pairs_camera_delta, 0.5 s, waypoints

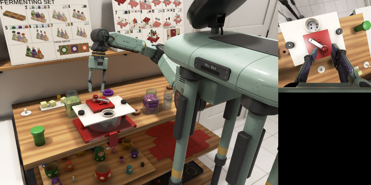R -203 -20 1051, -9 99 13, -95 -5 -30, 42. Base. Camera 632, 3 -90 -44

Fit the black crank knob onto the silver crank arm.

position x=+150 y=-32 z=+62 rotation rx=+2.1 ry=+16.6 rz=+3.2 grip=+4
